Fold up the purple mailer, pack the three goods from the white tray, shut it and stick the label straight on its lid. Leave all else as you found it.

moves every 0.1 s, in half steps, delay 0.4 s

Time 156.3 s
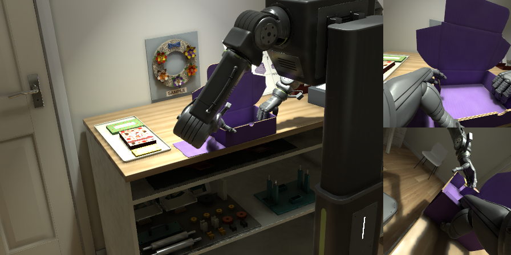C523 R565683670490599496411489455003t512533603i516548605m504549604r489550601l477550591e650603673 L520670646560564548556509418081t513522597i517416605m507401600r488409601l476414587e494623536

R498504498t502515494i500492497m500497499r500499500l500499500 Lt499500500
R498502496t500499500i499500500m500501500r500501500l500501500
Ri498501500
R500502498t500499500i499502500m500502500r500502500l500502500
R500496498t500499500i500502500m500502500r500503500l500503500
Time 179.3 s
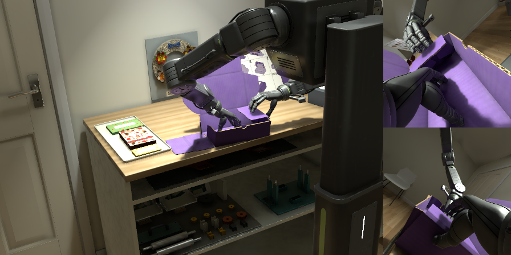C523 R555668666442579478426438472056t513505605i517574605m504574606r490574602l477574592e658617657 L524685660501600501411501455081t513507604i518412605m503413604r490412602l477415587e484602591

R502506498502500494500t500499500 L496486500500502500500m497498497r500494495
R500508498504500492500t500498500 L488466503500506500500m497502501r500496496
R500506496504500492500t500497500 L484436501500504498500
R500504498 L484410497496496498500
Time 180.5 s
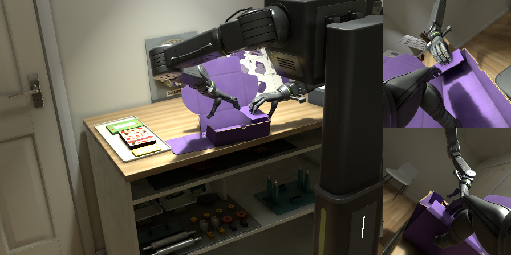C523 R557670666447583481422444472056t512505605i517574605m504575605r490574602l477574592e659616658 L519662658506600492420500440081t513532589i518390590m503389591r489389587l474396571e473587586

L475502485488442471500
L473502485488438467500
Ri500499500 L473502485490434464500
L473502483492430460500
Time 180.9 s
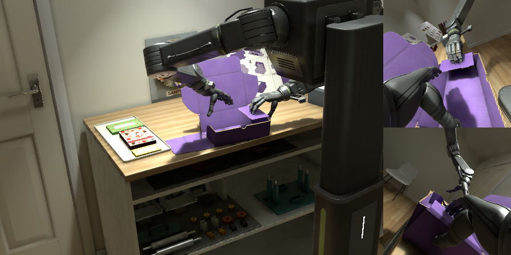C523 R556670666447583481422444472056t512505605i517574605m503575605r490574602l477574592e659616658 L516660656521597487442501419081t513532589i518390590m503389591r489389587l474395571e470587580

L471502483494428456500
Ri500499500m500497500 L471502481494424454500
L471504481495420452500
L473504481495418450500
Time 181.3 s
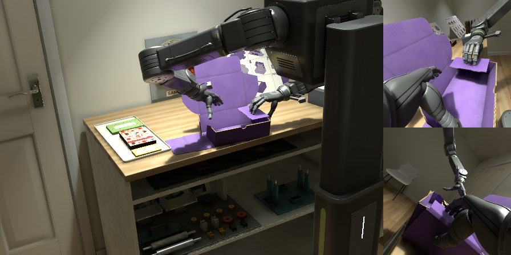C523 R556670666447583481422444472056t512505605i518574605m503574605r490574602l477574592e658616658 L512660654544589493477503403081t513532589i518390590m503389591r489389587l474395571e468588571

L479504485498434458500
L487500491499460474500
L496500496
hold
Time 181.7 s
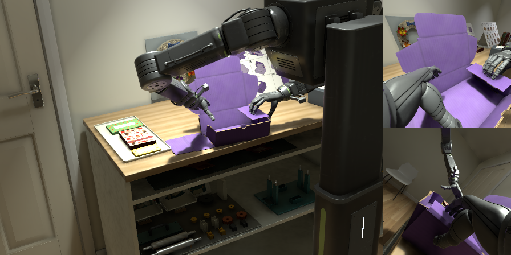C523 R556670666447583481422444472056t512505605i518573605m503574605r490574602l477574592e658616658 L508660652565574515523500403081t513532589i518390590m503389591r489389587l474395571e467588562

Ri499499500m500497500
hold
hold
hold
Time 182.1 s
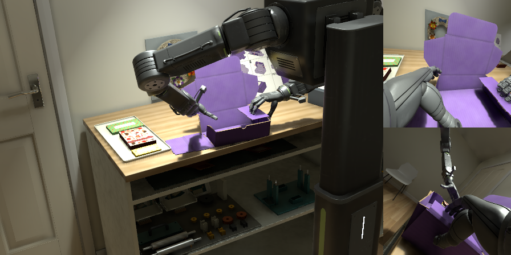C523 R556670666447583481422444472056t512505605i518573605m503574605r490574602l477574592e658616658 L506660651570564531545494411081t513532589i518390590m503389591r489389587l474395571e466588560

L504498500
hold
Rm500496499
Ri501500500 L502498500
hold
Rm500497500
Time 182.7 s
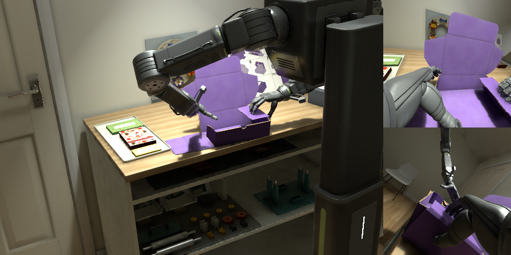C523 R556670666447583481422444472055t512505605i517573605m503574605r490574602l477574592e658616658 L506661651570564531545494411081t513532589i518390590m503389591r489389587l474395571e466588560

hold
L502502498
L502518496
L504530494
L516528497e510526501
L524516503e505508520
Rm500497501 L528508507502498502500e501496528
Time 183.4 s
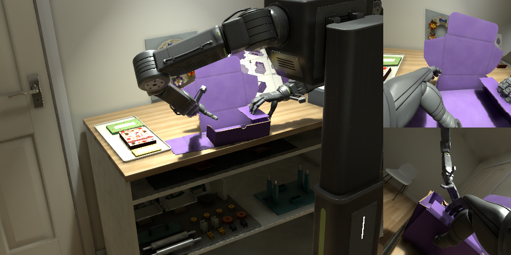C523 R556670666447583481422444472055t512505605i518573605m503574605r490574602l477574592e658616658 L506661651570564531545494411081t513532589i518390590m503389591r489389587l474395571e466589560

L526506505
Ri499500500 L520510501498500500500
L512512497494500498500
Rm500497500 L506514492494500496500r500500501
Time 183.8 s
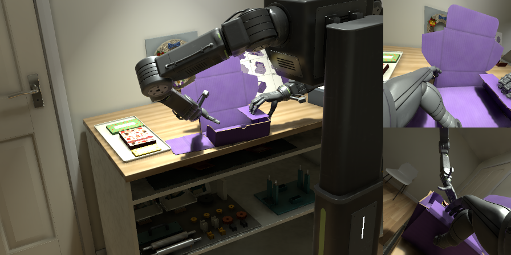C523 R556670666447583481422444472055t512505605i518573605m503573605r490574602l477574592e658615658 L509665651570564531545494411081t513532589i518390590m503389591r489389587l474395571e468592561

L505512488494500496500
Ri501500500 L507512484
L509514481500500500500r500501501
Rm500497499 L509520481510500505500m496500501r500502501
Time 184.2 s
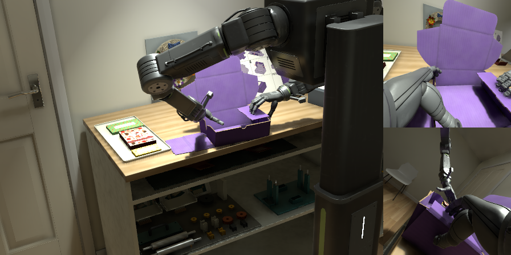C523 R556670666447583481422444472055t512505605i517574605m503573606r490574602l477574592e658615658 L511667652570564530545492411081t513532589i518390590m505389590r489388587l474395571e468591564

L507524484516500507500
L503520488514500507500m495500501r501502501
L502512492r501502501
Lm494500500
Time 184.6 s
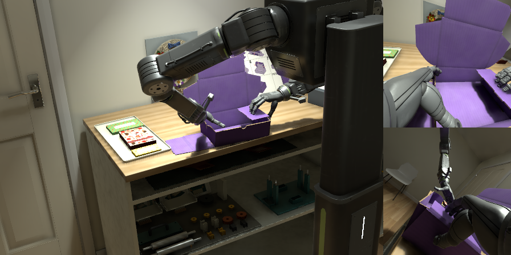C523 R556670666447583481422444472055t512505605i518574605m503573606r490574602l477574592e658615658 L512669649570564531545494411081t513532589i518390590m506389591r489388587l474395571e469594562

Lm494500500
Lm493500499
hold
Lt499499500m493499499
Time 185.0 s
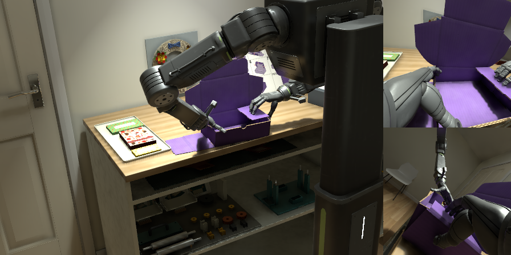C523 R556670666447583481422444472055t512505605i518574605m503573605r490574602l477574592e658615658 L513671648567565536545502411081t513532589i518390590m506390591r489389587l474395571e471599557

Lm492499499
Rm501498500 Lt498499500m492499500r502502502
L500500500t499496504i500504503m496503503r502505504l501504504
R496500498 L496500504500502498500t499495505i500505504m498504504r501506505l502505505
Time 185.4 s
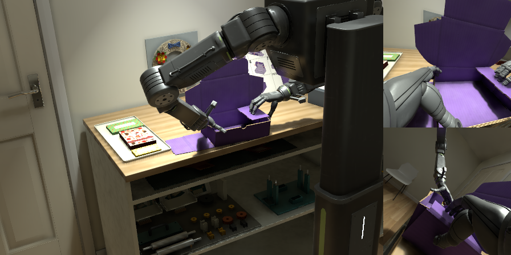C523 R556670666447583481422444472055t512505605i518574605m503573605r490574602l477574592e658615658 L513671648567565536546502411081t514532589i518390590m505390591r489389587l474395571e471599557

R490498499500498498500 L494498506502502500500i500505504m498504504
R490498497502498496500m500498501 L492498508504500502500i500504504m498504504r501505504l500501501
R490500497 L490496509504500502500i500504503m498504503r501505504
R492500498m499501500 L492498508506500502500t497496503
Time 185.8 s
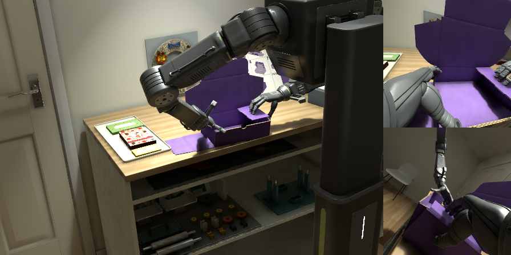C523 R556670666447583481422444472055t512505605i518574605m504573605r490574602l477574592e658616658 L512671648567565536545502411081t514530590i518393592m505392593r488390589l476400576e471599557

R494502498502500498500m499502500 L494498506506500502500t497496503
R496504496t500501500 L498500504506500502500t497496503i500501501
R496504496500500498500t500502500m500501500 Lt497495503i500503502m497501501r501507505l500503503
R496502498500500498500 L500502500504502502500
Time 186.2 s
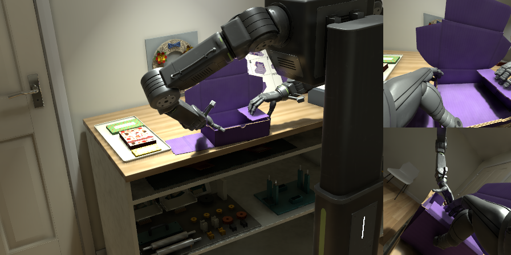C523 R555670666449584481421445471056t512504604i518574605m504572606r490574602l477574592e657615659 L511670649566564538545506411081t516528592i518398596m506397597r489395593l476402578e472600556

L502502500r501506504
hold
L502502500500500500500
Lt496495503i500504502m497503502r501507504l500503503
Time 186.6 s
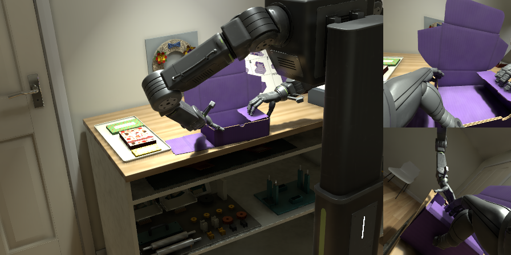C523 R554671666450585482420447471057t512504604i518574605m503573605r490574602l477574592e656615659 L510670650566564540545509411081t517525595i518400598m506399598r488398596l476404580e472601555

Rt501503500
Lr501507504l500503502
Lt496497501i500502501m497501501r501507503l500503502
R500500498 Li500501501
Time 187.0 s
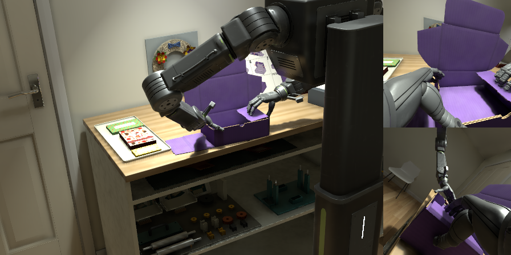C523 R554671666450585482420447471057t512504604i518574605m503573605r490574602l477574592e656615660 L510670650565564540545509411081t517523596i518402598m506400599r488399597l476406581e473602555

Lt497499500
Lt497500500
R498504496502500496500t500502500i500495500m500495500r500496500l500495500 Lt497501500i500499500
R492516494505500484500t500501500r500495500 Lt497501499
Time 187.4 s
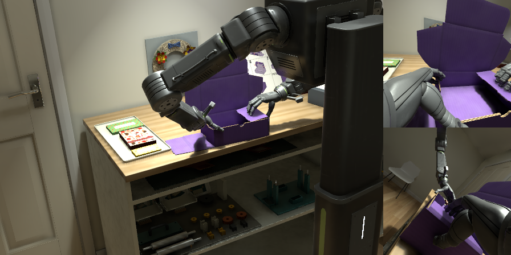C523 R554671666450585482420447471056t513505604i518574605m503573605r490574602l477574592e656615660 L510670650565564540545510411081t516520598i518405600m506404601r488403599l476410584e473602555

R488524495511500471500i500494500m500495500r500495500l500495500 Lt498501499
R492530496512500463500i500495500m500495500r500495500l500495500 Lm497498499
R498528500514500463500i500495500m500495500r500495500l500495500e465454558 L502500498t498501500
R502526502512500467500i500495500m500495500r500495500l500495500e467456550
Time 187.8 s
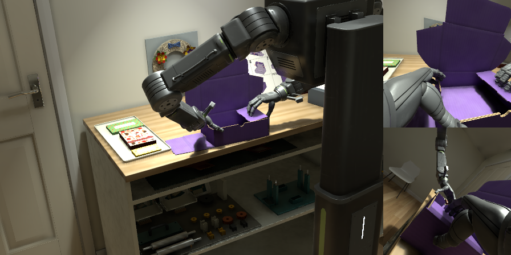C523 R554672665453586483419450470053t513505604i518570605m503570606r490571602l477570592e656614661 L510670650565564540545510411081t515521597i518404601m506405601r488403599l476410584e473602555

R506520504511500473500i500495500m500495500r500495500l500495500e472464540
R508516504507500482500i500495500m500501500r500495500l500495500e479474525
R510512503505500486500t500507500i500498500m500499500r500495500l500497500e487482517
R510510503503500490500t500510500i499498499m500499499 L504500500
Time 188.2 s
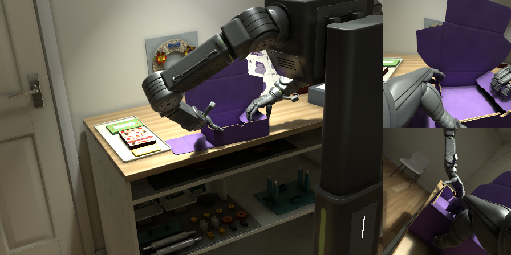C523 R553677665472595490410470467047t513505604i518565605m503565605r490565602l477564592e650608669 L510670650565564540545510411081t515522597i518404600m506405601r488403599l476410584e473602555

R508508504503500490500t500510499i499497499m500496499r500496500l500499500
R508506504504500492500t500509499i500495499m500495499r500498500l500497500
R506504504504500492500t500508499i500494500m500495500l500496500
R506504504504500494500t500508500i500493500m500495500r500498499l500496500
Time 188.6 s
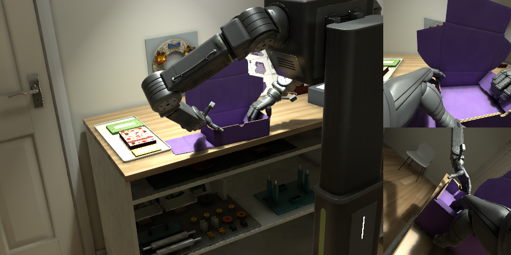C523 R555680666481598493408480467039t513511604i518562605m503563605r490560602l477560592e647604673 L510670650565564540545510411081t515522597i518404600m506404601r488403599l476410584e473602555

R506502502502500494500t500508499i500493499m500495499l500496500
R508500502502500494500t500509498i500492498m500494499l500496500
R508500504502500494500t501510498i500491498m500494499r500499500l500495500
R506498504t501509498
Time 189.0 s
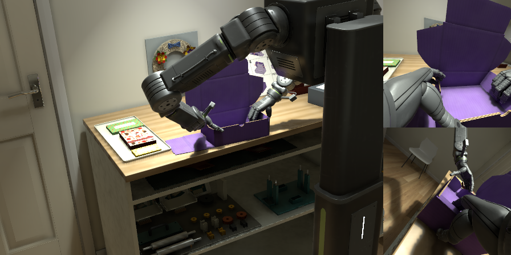C523 R556681667486599495407485466024t513520603i518557605m503558605r490558602l477557592e646603674 L510670650565564540545510411081t515522597i518404600m506404601r488403599l476410584e473602555

R506498502t501509498i499492499m500495500l500497500
R504496500t501509497i499492498m500495499r500499500l500497500
Rt501510497i499492498m500495499l500496500
Rt501512496i500491497m500495499r500498500l500496500
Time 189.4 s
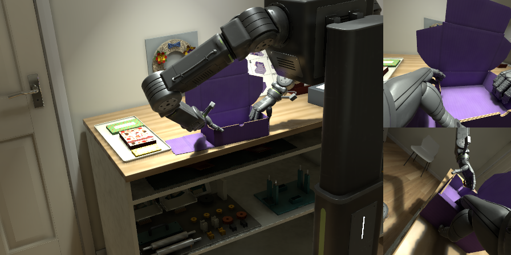C523 R558681668490599496407489466011t513528603i518551604m503552604r490557602l477551592e646602675 L510670650565564540545510411081t515522597i518404600m506404601r487403599l476410584e473602555

Rt501513496i500491497l500498499
Rt501515495i500490497m501495499r500498500l501498499
Rt501517493i499489496m501494498r500498500l501498499
Rt502518493i499488496m501493498l501499500
Rt502520492i499486495m500492497r500498500
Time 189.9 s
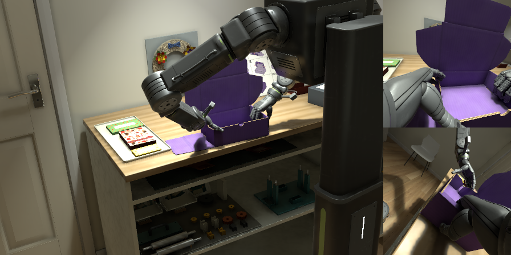C523 R558681668490599496407489466005t513530603i518547604m503548604r490555602l477549592e646602675 L510670650565564540545510411081t514522597i518404600m506404601r487403599l476410584e473602555

Rt502521491i499486494r500498499
Rt502523490i499484494m500490496r500498499l500498499
Rt502524489i499483493r500498500
R502498500t503525488m501489495r500499500
R502496500t502527487i497483492r500499500
Rt504528486i502482492r500498500
Rt504529485i502482491m500489494
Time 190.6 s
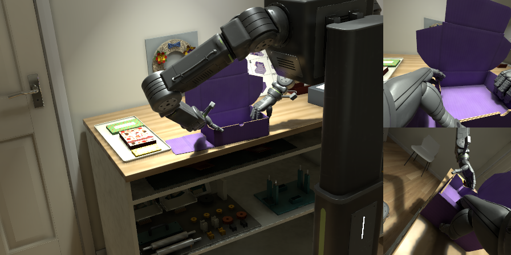C523 R558681668490599496407489466003t514530603i520546606m503547605r490551601l477548592e646602675 L510670650565564540545510411081t514522597i518404600m506404601r487403599l476410584e473602555

hold
Rt504530484i500480490m500488494r500498499
Rt504531483r500497499
R502500500t504532482m499487493
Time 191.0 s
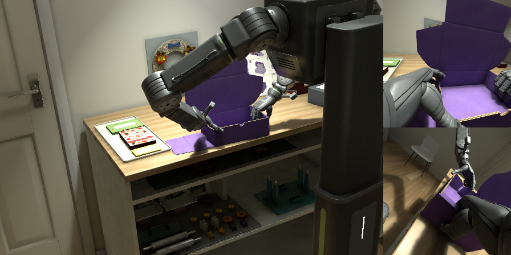C523 R558680668490599496407489466003t513530603i516546606m505546606r490549601l477548592e647601675 L510670650565564540545510411081t514522597i518404600m506404601r487403599l476410584e473602555

R502506500t504533481i498479489
R500516498t504534480m497486492
R500524498
R502530498502500498500
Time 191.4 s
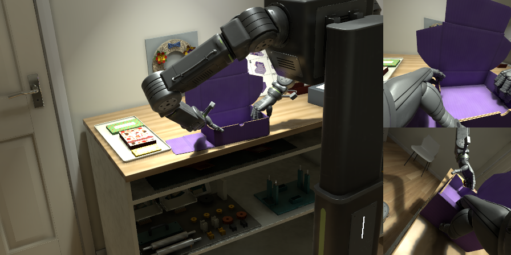C523 R558680668490599496407489466003t514530603i518546605m507546605r490548601l477548591e647601675 L510670650565564540545510411081t514522597i518404600m506404601r487403599l476410584e473602555

R500536498t504535479i498478488m499488494r501498499 Lt499499500m498500500r502506502l500501501
R500540500 Lt499501500i500497498m498497499r502497497l500492494
R500540500 Lt500502499i500494496m498493496r502493495l500490492
R502534498 Lm497493495r503492494
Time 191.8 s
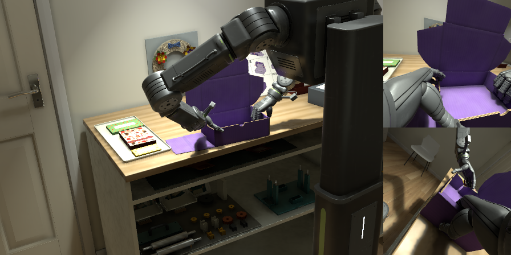C523 R558682668489599496407489466002t514530603i518545605m505546605r490547601l477548591e646602674 L511670650565564540545510411081t513522597i518404600m505403601r487403599l476410584e473602555

R502522498 Lm497494495r503493495
R502512498 Lm498496497r503496496
R502510498 Lr503498498
R502510498 Lr503500499
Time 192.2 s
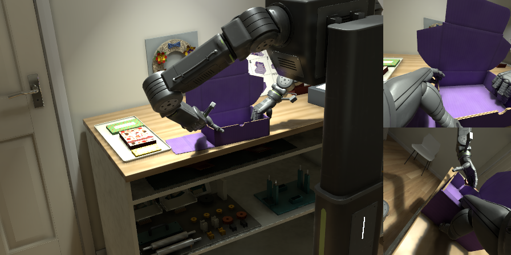C523 R558683668490599497407489466002t514530603i517545605m508545605r490547600l477548591e645603674 L511670650565564540545509411081t513524596i518399597m504399598r488398595l476402578e473602555

Lm498498500r502501500
Lr502502501
Lt499499500r501502502
Lm498499500
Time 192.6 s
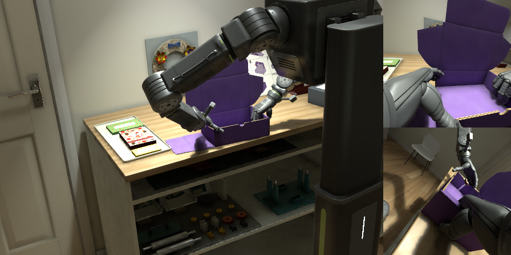C523 R558683668490599497407490466003t514530603i517545605m508545605r490547600l477548591e646603674 L510670650565564540545509411081t513524596i518398597m504396596r490394591l476401577e473602555

R502514498t504531483i499481490m497490495r500499500 Lm498499500r501503502
R502522498t503525488i499485493m496491496r499500500 Lr501503502
R502528498t502521491i499487494m497493497 Lr501503502
R502532500t502519492i499488495r500500501 Lm498499500r501503503
R502532500t501517494i499489496r500500501l500500501
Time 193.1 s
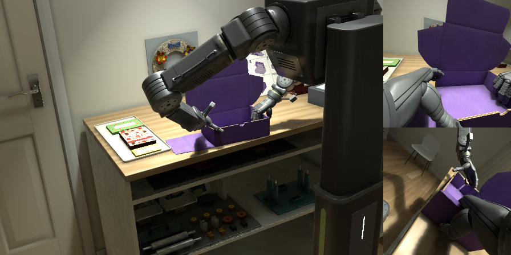C523 R558683668490599497406490466003t514530603i517545605m507545605r490547600l477548591e646603674 L510670650565564540545509411081t513524595i518398597m503397597r490395592l476401577e473602555

R502528500t501515495i501490496m500494498 Lr501504503
Rt501515495r500499500
Rt501514495i500491496l500498499 Lr501504502
R504520500i500492497m500495498 Lr501505502
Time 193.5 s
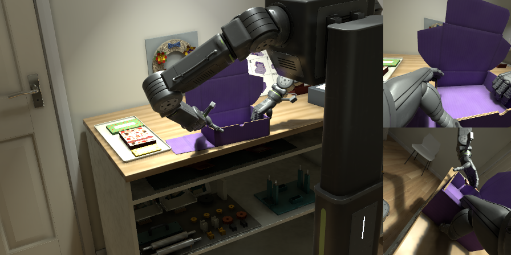C523 R558684668490599497407490466003t513530603i516545605m504546605r490548601l477548591e645604674 L510670650565564540545510411081t513523595i518398597m503397597r490395594l476401577e473602555

R504510500t501514496r500499500
R504502500e500494504
R504500500t501513496
Lr501504501
R504502498 Lm497499499
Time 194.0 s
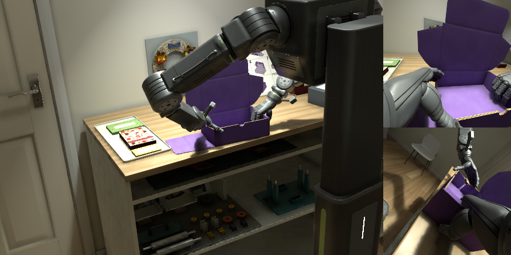C523 R558684668490599497407489466004t514528603i517545605m504545605r490547602l477547591e645604674 L510670650565564540545510411081t513523596i518398597m503397597r489396594l476401577e473602555

Lt499500500
hold
R504502500498500500500 Lm497498499
R502502502492500498500
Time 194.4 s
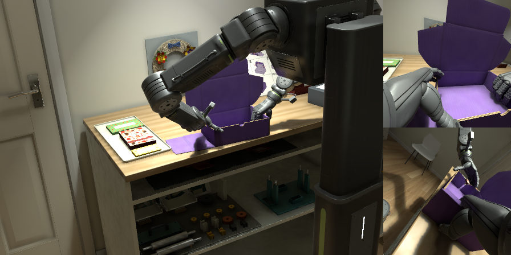C523 R558684668491600497407490466004t514529604i518546605m504546605r490547602l477547591e645603674 L510670650565564540545510411081t513524595i518398597m504398598r490397594l476401577e473602555

R502500504482500497500
R502500506476498497500
R500498506474498497500 Lt498500501m496498500
R500500504478498499500
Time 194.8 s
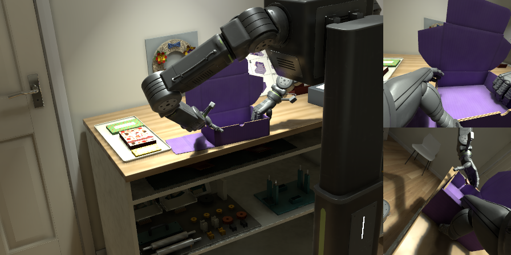C523 R558684668491599495407490466004t514529604i518546605m504546606r490547602l477547591e645603674 L510670650565564540545510411081t513524595i518398597m504398597r489398594l476401577e473602555

R500502502484500499500l500501500 Lr502503502
R502510502 Lt498499500
R502518502 Lt499499500
R504522502i499494497m500497498r500499500 Lm497499499
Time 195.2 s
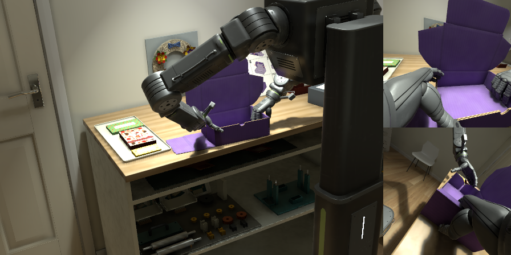C523 R558683669493598484407487466005t513527604i518544605m504545605r490546602l477547591e644605673 L510670650565564540545510411081t512524596i518398597m504397598r489397594l476401577e473602555

R504524502 Lt501500500m497500499r502503502
R504524502
hold
R504522502488502497500
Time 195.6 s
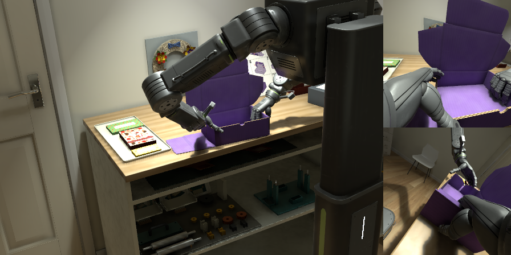C523 R558683669492598483407487465005t513527604i518544605m504544605r490546602l477548591e643606673 L510670650565564540545510411081t511523596i518398597m503397598r489397594l476401577e473602555

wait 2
Lm497500500r503504502
hold
Lm497501500
R504518502t500509497i500496498m500498499
